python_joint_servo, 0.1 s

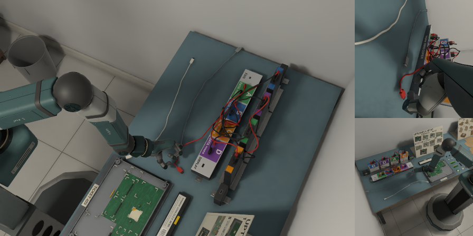R joints 59 65 112 -46 -51, 326 -470 36, -21 -56 -80, 94 -35 0, 13, tips 17 27 107, 17 65 108, 6 44 74. Torso joints 768. Base. Camera -82 -805 1431, 37 26 -89, 46 -89 -7
arm.servo_j([1.026, 1.127, 1.952, -0.811, -0.887])
arm.gripper.move(0.013)
arm.move_thumb(0.017, 0.027, 0.107)
arm.move_index(0.017, 0.065, 0.108)
arm.move_middle(0.006, 0.044, 0.074)
torso.move(0.768)
base.move(0.000, 0.000, 0.000)

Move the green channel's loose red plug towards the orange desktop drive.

arm.servo_j([1.051, 1.214, 1.866, -0.834, -0.920])
arm.gripper.move(0.008)
arm.move_thumb(0.018, 0.032, 0.105)
arm.move_index(0.018, 0.060, 0.106)
arm.move_middle(0.006, 0.044, 0.071)
